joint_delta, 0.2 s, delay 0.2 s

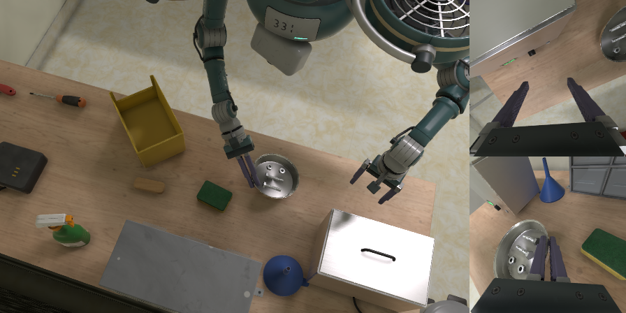R joints 4 10 -33 75 -134 23 -19, 367 5 72, 56 59 -58, 50 -80 -32, 7. L joints 34 64 -52 96 -112 73 6, 324 312 157, 8 -7 -99, -35 -94 4, 80. Torso joints 729. Camera 800 71 1250, -39 -11 -92, -30 95 1

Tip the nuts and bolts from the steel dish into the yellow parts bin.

R477500530574447553542493 L500500500499499499500500
